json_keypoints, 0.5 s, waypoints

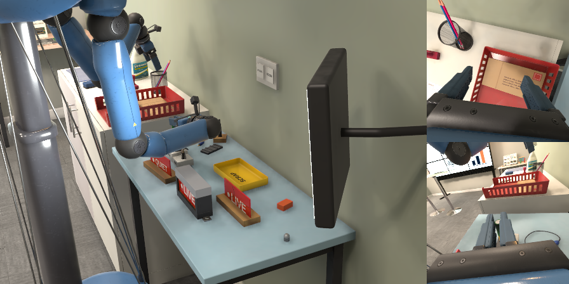R 407 43 151, -6 99 -15, 100 6 0, 13. L 586 509 260, 39 17 -90, -9 -97 -22, 94. Base. Camera -508 -1575 824, 51 77 -38, 82 -57 -5
{"right": {"points": [414.7, -75.4, 168.8, 390.6, 42.1, 151.5, 423.6, 44.2, 151.4]}, "left": {"points": [538.7, 488.3, 368.3, 580.9, 453.6, 247.2, 590.8, 564.3, 272.6]}, "base": [0.0, 0.0, 0.000]}

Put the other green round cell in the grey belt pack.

{"right": {"points": [414.2, -74.4, 160.0, 396.6, 43.5, 142.5, 416.7, 44.8, 142.4]}, "left": {"points": [538.6, 488.3, 368.5, 580.8, 453.6, 247.4, 590.8, 564.3, 272.8]}}
